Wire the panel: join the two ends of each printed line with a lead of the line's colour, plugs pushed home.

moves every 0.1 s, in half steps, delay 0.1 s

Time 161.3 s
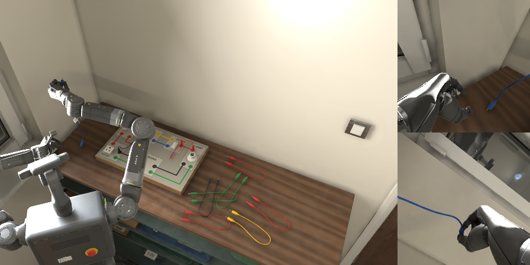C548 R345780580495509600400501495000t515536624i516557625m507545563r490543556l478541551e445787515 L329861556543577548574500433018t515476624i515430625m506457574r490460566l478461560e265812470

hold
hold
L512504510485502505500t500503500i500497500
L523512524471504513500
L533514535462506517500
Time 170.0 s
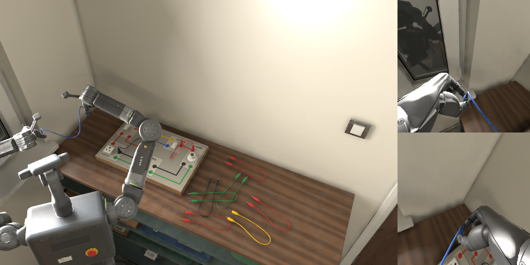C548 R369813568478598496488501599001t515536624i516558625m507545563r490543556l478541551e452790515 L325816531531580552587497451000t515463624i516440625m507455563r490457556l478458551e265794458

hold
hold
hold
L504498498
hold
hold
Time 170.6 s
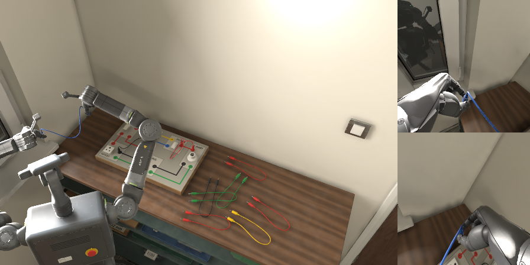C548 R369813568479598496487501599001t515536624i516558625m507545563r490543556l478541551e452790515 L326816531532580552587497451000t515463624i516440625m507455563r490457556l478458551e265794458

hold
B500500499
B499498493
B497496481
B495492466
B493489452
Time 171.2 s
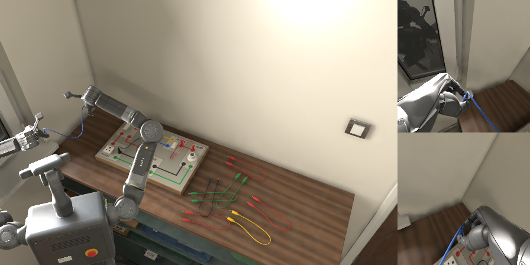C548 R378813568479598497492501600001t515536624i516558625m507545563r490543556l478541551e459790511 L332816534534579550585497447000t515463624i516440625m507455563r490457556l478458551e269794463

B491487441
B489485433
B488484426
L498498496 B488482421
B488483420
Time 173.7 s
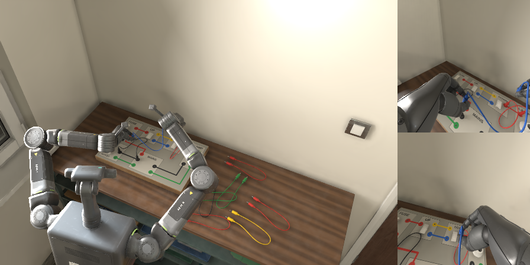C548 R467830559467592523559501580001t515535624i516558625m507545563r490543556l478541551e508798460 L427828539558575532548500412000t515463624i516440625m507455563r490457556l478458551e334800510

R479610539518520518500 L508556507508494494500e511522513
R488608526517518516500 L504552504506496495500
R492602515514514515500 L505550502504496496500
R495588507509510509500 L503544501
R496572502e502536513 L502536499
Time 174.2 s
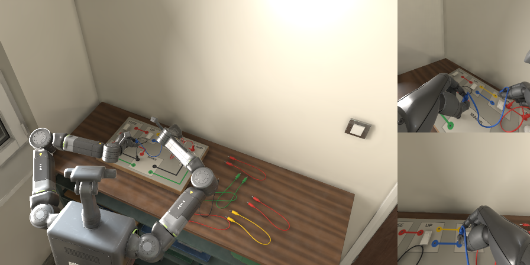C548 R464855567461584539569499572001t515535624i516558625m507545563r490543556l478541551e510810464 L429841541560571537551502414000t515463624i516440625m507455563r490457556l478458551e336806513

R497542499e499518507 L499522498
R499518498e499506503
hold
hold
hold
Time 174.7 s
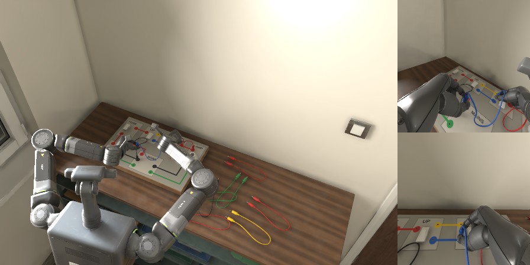C548 R464861567461583539570499571001t515535624i516558625m507545563r490543556l478541551e510812465 L429844541560571537551502414000t515463624i516440625m507455563r490457556l478458551e336808514

hold
hold
R500498500
hold
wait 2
R499504498t503522492i504479491r500500501
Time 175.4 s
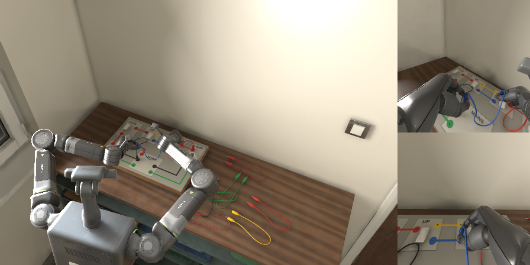C548 R464861567461583539570499571001t515535624i516558625m507545563r490543556l478541551e510813465 L429844541560571537551502414000t515463624i516440625m507455563r490457556l478458551e336808514

R499512498499500498500t504527488i505474487
R499516498i505473487 L500498500
R500514500t503527488r500500499
R499510498
R499508498
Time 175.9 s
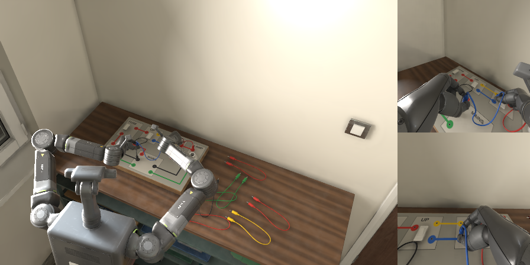C548 R464864567462584539570499571000t514536624i517557625m507545563r490543556l478541551e510814466 L429844542560571537551502414000t515463624i516440625m507455563r490457556l478458551e336808514

R498508496
R499508498
hold
L499498498
hold
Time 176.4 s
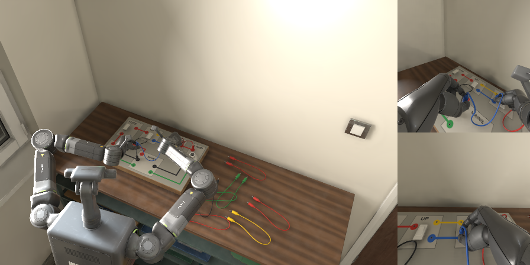C548 R464865567462584539570499571000t513537624i517557625m507545563r490543556l478541551e510815466 L429844541560571537551502414000t515463624i516440625m507455563r490457556l478458551e336808514

hold
R501498497
R501492497
R499488498
R499482498
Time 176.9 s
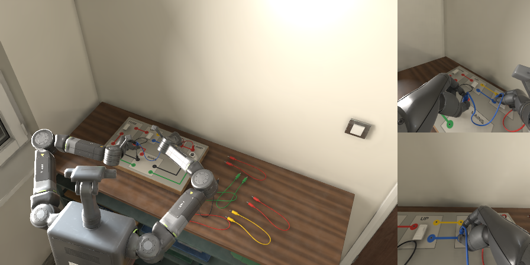C548 R464865567462584539570499571000t513537624i517557625m507545563r490543556l478541551e510815466 L429844542560571537551502414000t515463624i516440625m507455563r490457556l478458551e336808514

R499480498
R501480497
hold
hold
R499498498 L499498498
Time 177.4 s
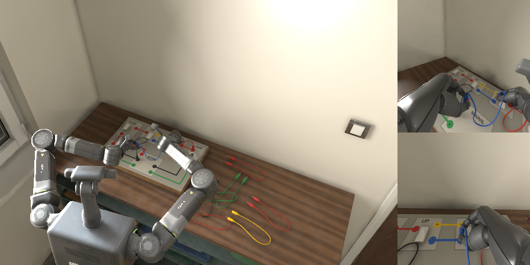C548 R464862567462584539570499571000t512537624i517557625m507545563r490543556l478541551e510813466 L429844541560571537551502414000t515463624i516440625m507455563r490457556l478458551e336808514

hold
hold
hold
R496506497500500504500
R496516497501500506500
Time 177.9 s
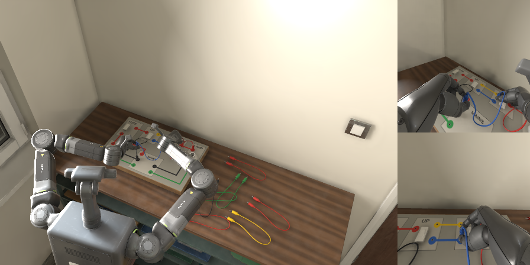C548 R464862567461584539570499571000t511537623i517557625m507545563r490543556l478541551e510814466 L429844541560571537551502414000t515463624i516440625m507455563r490457556l478458551e336808514

R499518498501500506500
R499512498t507523491i503476489l500501500
R499508498t507515495i502484494e498500501
R499508498t506512497i501487496
hold
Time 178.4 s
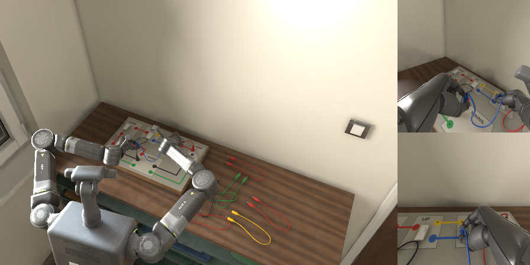C548 R464865567459582539570501572000t511537624i518558626m507545563r490543556l478542551e510815466 L429844541560571537551502414000t515463624i516440625m507455563r490457556l478458551e336808514

R499504498t506515495i501483493
Rt506519493i502480492
Rt507522492i503478491
Rt507525490i504476489
Rt507528488i505474487
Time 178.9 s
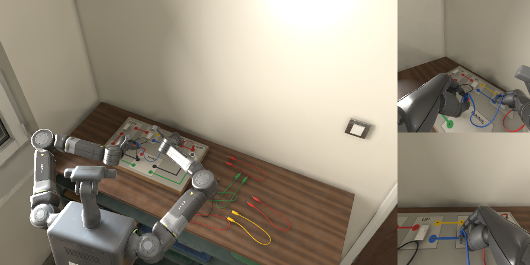C548 R464865567459582539570501572000t510536624i516556626m507545563r490543556l478542551e510815466 L429844541560571537551502414000t515463624i516440625m507455563r490457556l478458551e336808514

Rt508529488i506472486
R498496496
R499490498496500502500
R500490500492500506500
R501492502485500510500t508525491i504477490
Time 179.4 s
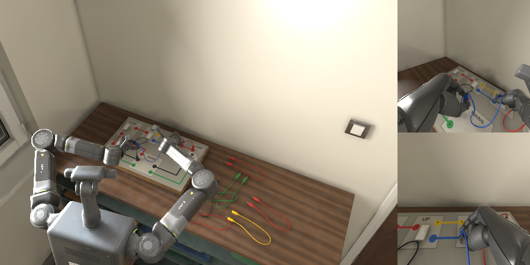C548 R463864568458582538570503571000t509536624i516556625m507545563r490543556l478542551e510815466 L429844542560571537551502414000t515463624i516440625m507455563r490457556l478458551e336808514

R501496502481500512500t507517495i503485495
R501498502481498512500t507515496i502487495
Ri501486495
hold
hold
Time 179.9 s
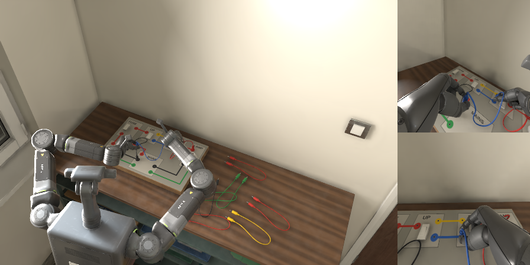C548 R463864568451583528568516571001t511535624i517557626m507545563r490543556l478542551e509816467 L429844541560571537551502414000t515463624i516440625m507455563r490457556l478458551e336808514

hold
R499498498
hold
R502502499
R501504497
R501506497
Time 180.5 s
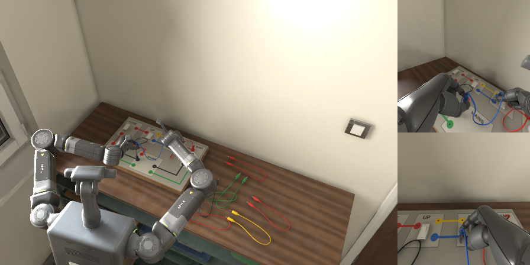C548 R464865568451583528568516571001t511535625i517557626m507545563r490543556l478542551e509816467 L429844541560571537551502414000t515463624i516440625m507455563r490457556l478458551e336808514

R499504498
R499502498
hold
hold
R498500496506500495500
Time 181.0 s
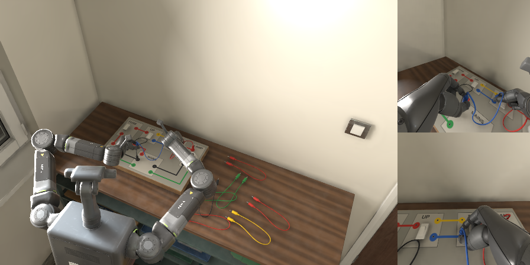C548 R464866568451583528569516571001t511535625i517557626m507545563r490543556l478542551e509816467 L429844541560571537551502414000t515463624i516440625m507455563r490457556l478458551e336808514

R497500495513500489500
R497500495516500487500t505517495i502483494
R497500495516502487500t505520493i503480492e501494497
R498500496512502492500t505523491i503478490
Rt505526490i503475489
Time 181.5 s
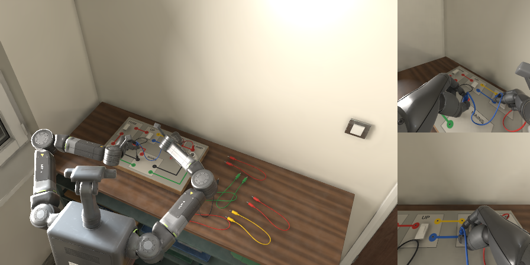C548 R463866567458583536570504572000t513536625i520556626m507545563r490543556l478542551e510815466 L429844541560571537551502414000t515463624i516440625m507455563r490457556l478458551e336808514

Rt505528489i500474487
Rt507530487i502471485
hold
Rt508530487
R502510499500488500500
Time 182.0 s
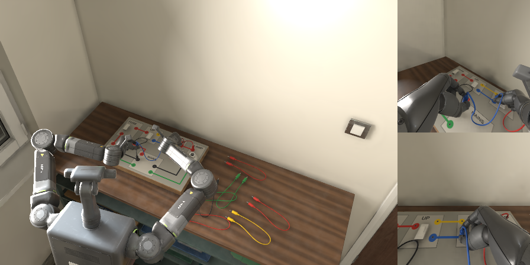C548 R463866567459583538570502572000t510536624i516556626m507545563r490543556l478542551e510815466 L429844541560571537551502414000t515463624i516440625m507455563r490457556l478458551e336808514

R502524499500474500500
R504530498500484500500
R503526496500510500500e493506508
R499524494497534499500
R497520495497542499500
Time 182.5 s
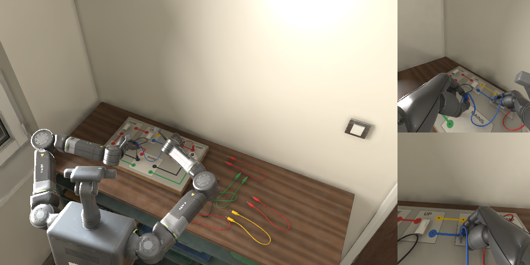C548 R463869567457582537567502574000t511536624i516556626m507545563r490543556l478542551e510816466 L429844541560571537551502414000t515463624i516440625m507455563r490457556l478458551e336808514

R497522495499542498500
R497522495499540498500
R499522494497530499500
hold
hold
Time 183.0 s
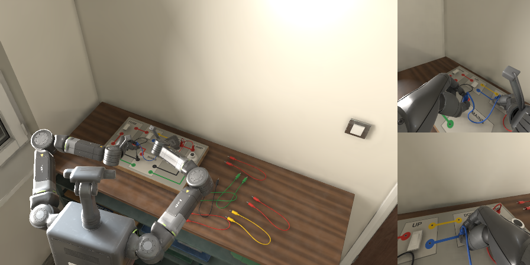C548 R463869567469582548585501552000t510537624i517557626m507545563r490543556l478542551e505816470 L428844541560571537551502414000t515463624i516440625m507455563r490457556l478458551e336808514

hold
R501510497497502499500t508527489i505472487
R499500498500502500500t508525490i505474488
R499498498t507518494i503481492m500500502r500499502l500499501
Rt506504498i501495497m500499506r500499503l501498505
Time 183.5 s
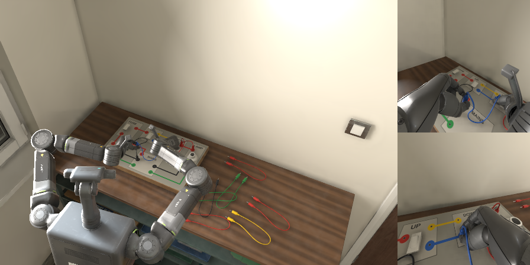C548 R463868567470582548586502551000t509537624i516557626m507545563r490543556l478542551e505816470 L429844542560571537551502414000t515463624i516440625m507455563r490457556l478458551e336808514

Rt506495500i499505499m500497508r500498508l501497506
Rt505493500i498506499m500499508r500499505l501498506
Rt504494501i498506500m500500505
Rm500500502r500500502
Rt500499500i500501500m500500502l500500502
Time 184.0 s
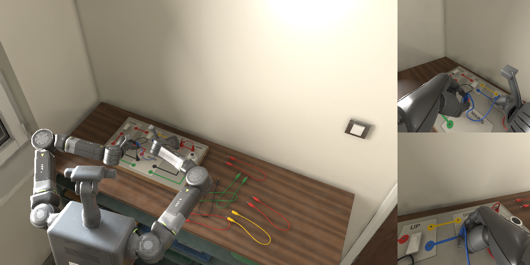C548 R463869567470583548586502551008t515530624i515563625m507544573r490541563l479539558e505816470 L429844541560571537551502414000t515463624i516440625m507455563r490457556l478458551e336808514

R501494497t500498500i500502500r500500502
R503484492r500500502e502486495
R508470485t500499500r500499501 L502500504
R511452481r500499501 L511500526
R514440475 L522504554502500499500e516506505
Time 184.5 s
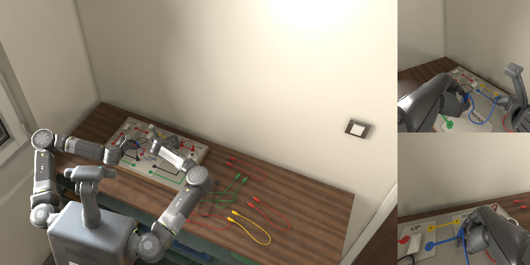C548 R464864565470582548586501551011t515528624i515566625m507544574r490540566l478539560e506813468 L429844543560571537551502414000t515463624i516440625m507455563r490457556l478458551e337808514

R520428463 L535508583
R526424445e537460454 L542514597501500497500
R534432420e553464436 L544520601
R540446402e562470422 L540530598
R545464393e565484416 L534542586502500499500
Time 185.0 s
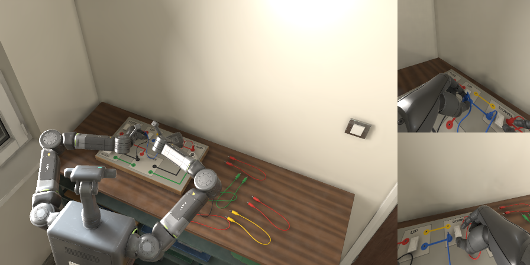C548 R471848551470582548586501551011t515528624i515566625m507544575r490540566l478539560e516804456 L439848565560571537551502414000t515463624i516440625m507455563r490457556l478458551e345813516

R547472393e562492413 L529552571
R544480400e554500417 L520558548
R536484411e544504427 L512556528
R520492443 L504538512
L499514503
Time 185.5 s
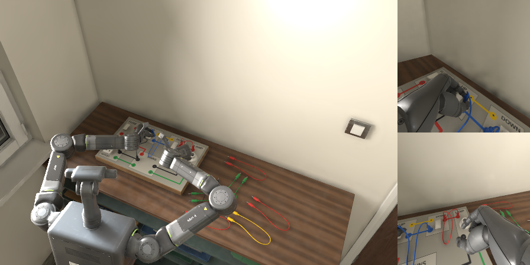C548 R480844529470582549586501551011t515528624i515566625m507544575r490540566l478539560e528804437 L444861576561570537551502414000t515463624i516440625m507455563r490457556l478458551e351821518

L497502499
hold
R499498498
Lt503485495i503515495
L498504496501500497500t503476490i504523490
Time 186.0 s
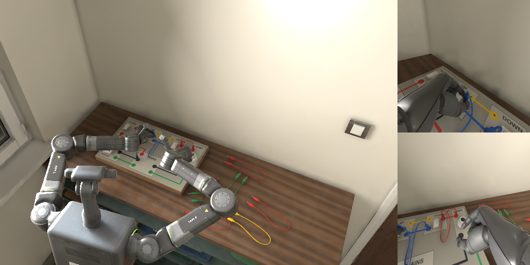C548 R480844529470582548586502551011t515528624i515566625m507544575r490540566l478539560e528804437 L444861576561570537551502414000t515463624i516440625m507455563r490457556l478458551e351821518

L496512497503500496500t504472487i505527487
L496520497i503527487
L497518499504500498500i501527487
R497498499 L497512499t508474488
L497510499
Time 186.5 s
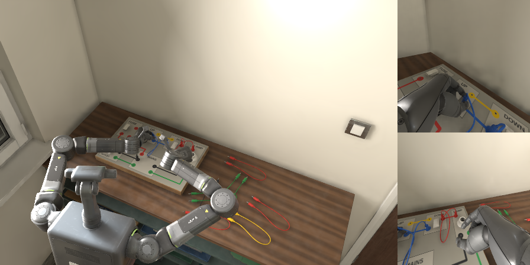C548 R480844529470582548586502551011t515528624i515566625m507544575r490540566l478539560e528804437 L444865576562568539551503414000t512461624i516441625m507455563r490457556l478458551e351824519

L497508499
L499508498
L499504498
hold
hold
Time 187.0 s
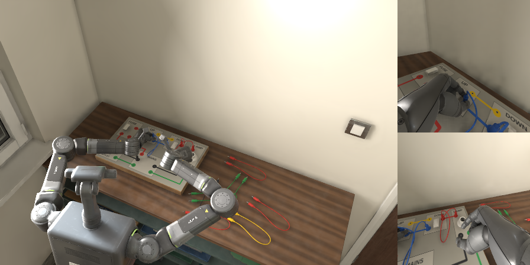C548 R480844529470582548586501551011t515528624i515566625m507544575r490540566l478539560e528804437 L444867576562568539551503414000t516462624i516441625m507455563r490457556l478458551e351825519

L497512499500514500500
L496524500500526500500e470510499
L496528500498510501500
L499526494498484501500
L504522491498464501500
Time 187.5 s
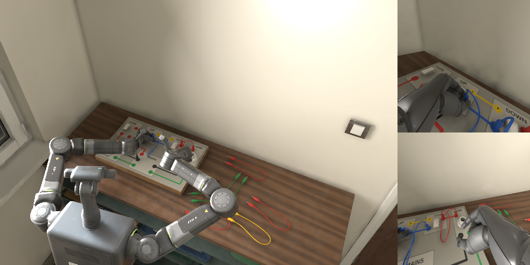C548 R480844529470582548586501551011t515528624i515566625m507544575r490540566l478539560e528804437 L443869576564568536547503412000t519462624i516441625m507455563r490457556l478458551e349826519

L506522490498458501500
L506522490496458502500t499474488
L507522492496462502500
L504522494496476502500
hold
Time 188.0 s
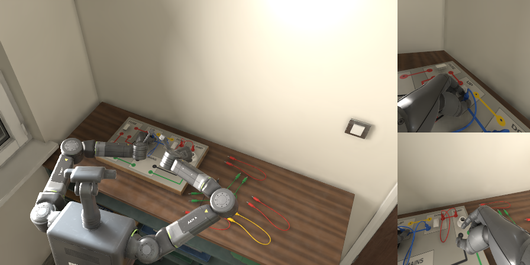C548 R480844529470582548586501551011t515528624i515566625m507544575r490540566l478539560e528804437 L444869576550567554571504429000t519461624i516441625m507455563r490457556l478458551e361828518

L500520496496498500500
hold
hold
L501510497
L499500498t499480492i504521492
L499500498t499493498i501507498
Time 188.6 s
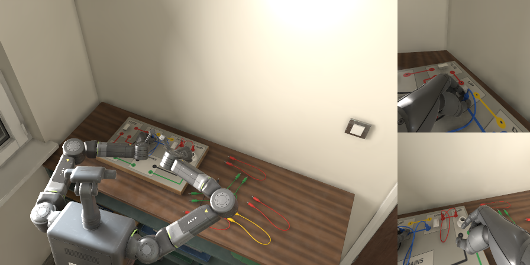C548 R480844529470582548586502551011t515528624i515566625m507544575r490540566l478539560e528804437 L444869576550568554571503430000t519461624i516441625m507455563r490457556l478458551e362828518

Lt501500500i499500500
Lt500501500i498499500
Lt500502500i499499500
Li500498499
Lt500503499i500497499
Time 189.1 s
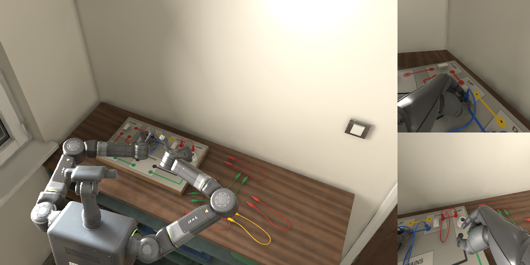C548 R480844529470582548586502551011t515528624i515566625m507544575r490540566l478539560e528804437 L444870576550569553571502430003t519464624i515438626m507455563r490457556l478458551e362828518

hold
Lt499504500i499499500m500500502r500501502l500501501
Lt498503500i500501500m500501506r500502504l500501504
Lt497503501m500502507r500503505l500501503
Lt497502500m500503505r500501506l501501505
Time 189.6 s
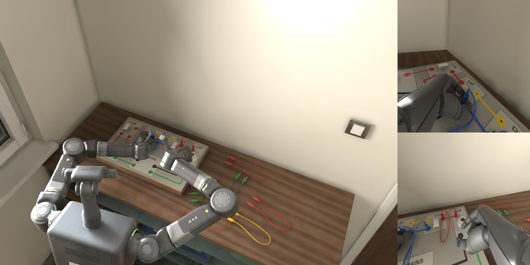C548 R480844529470582548586501551011t515528624i515566625m507544575r490540566l478539560e528804437 L444869576550569553571502430007t518469624i515436625m507456568r490459559l478460554e362828518

L497496499m500501504
L497488499r500499503l500500503
L497478499t499500500m499500502r500500502l500500502
L497472499m499500502r500500502
L495472498m500499502
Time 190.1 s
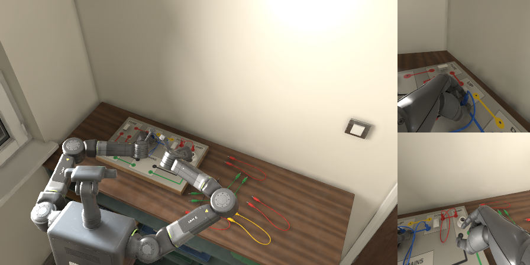C548 R480844529470582548586502551011t515528624i515566625m507544575r490540566l478539560e528804437 L444867576550569553571502430007t515470624i516437625m506458572r490459565l478460558e361827518

Lr500501501l501500501
Lm500499501
L497498499l500501501
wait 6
L496496500
Lt500498500
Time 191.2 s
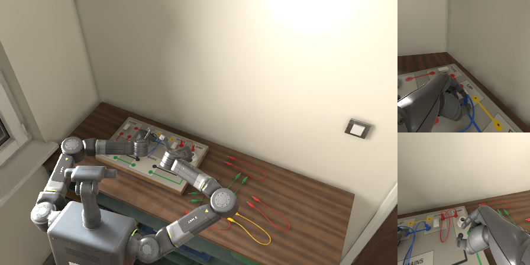C548 R480844529470582548586502551011t515528624i515566625m507544575r490540566l478539560e528804437 L443864576550569553571502430008t515470624i516437625m506457574r490460566l478461560e361826518

L496496502t500496500i500503500
hold
Lt500496500i500503500
Lt500497500i500503500
Lt500497500i500503500
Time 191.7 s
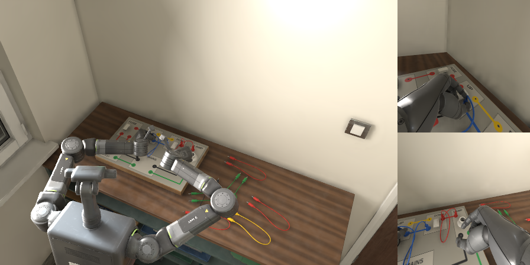C548 R480844529470582548586502551011t515528624i515566625m507544575r490540566l478539560e528804437 L443864576550569553571502430002t515465624i516440625m506457574r490460566l478461560e361826518

Lt499501500i500504500
Lt500498499i500502499
Lt500493498i501505498m500500499r500500499l501499498
L498502496t501491498i501506498m500500497r500500497
L497504495500498500500t501491497i501507498l501500497
L497508495500488500500t500491497i501508497m500500497r500500497l500500497
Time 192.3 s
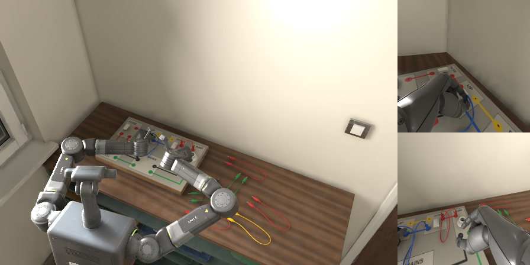C548 R480844529470582548586502551011t515528624i515566625m507544575r490540566l478539560e528804437 L443864576550568553572502430000t516463624i516443625m506457571r490460564l479461557e361826518

L500514496500482500500t500490497i502509497m500500497r500500497e530528498
L499518498500494500500t500489497i502510497m500500497r500500497l500500498e510532502
L496522502498516501500t499489496m500500497l500499498
L493522504498530501500i501511496r500499498
L494522501498530501500m500499498
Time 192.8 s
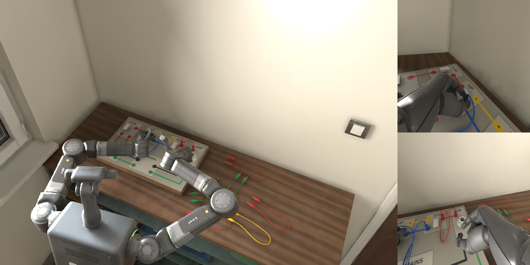C548 R480844529470582548586502551011t515528624i515566625m507544575r490540566l478539560e528804437 L443865576551567553570503429000t518462624i517444625m506457567r490460560l479460554e359830519

L499524498498508501500t497489496m500499499r500498499
L503524496496486502500
L503524496497482504500t498488496m500500501
hold
hold
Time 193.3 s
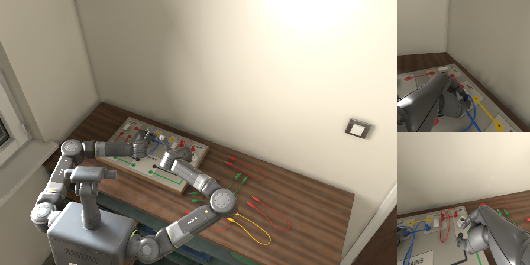C548 R480844529470582548586502551011t515528624i515566625m507544575r490540566l478539560e528804437 L443865576550567555572503430000t519463624i517444624m506456567r490458559l479460554e360831519

hold
L501524497496486502500
L503524496496478502500e542506495
L503524496495490503500
L500524500495516503500
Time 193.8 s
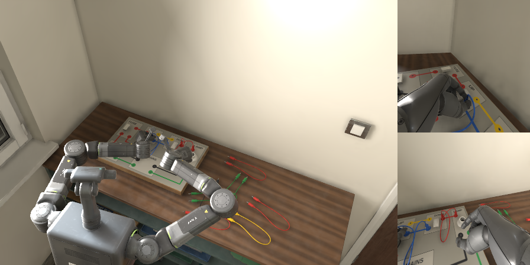C548 R480844529470582548586501551011t515528624i515566625m507544575r490540566l478539560e528804437 L443865576545567559577503437000t519462624i517444624m506456567r490458559l479460554e364830518

L496524502495532503500
L494524501496534502500t497490497i500508497r499500501
L497524499496512502500t497495498i500503499m500500501l500500501
L501524497496488502500m500501502r500501502l500500502
L503524496496480502500e535506498
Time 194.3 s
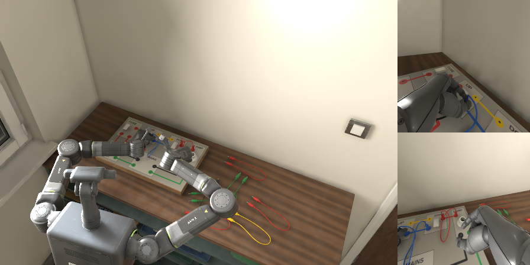C548 R480844529470582548586501551011t515528624i515566625m507544575r490540566l478539560e528804437 L443866576553568552568503427000t519464624i517445624m506456568r490458560l478460555e358831519

L501518497
hold
hold
hold
L497508499498500501500
L497498499500500500500t499495499m500500501r500500501
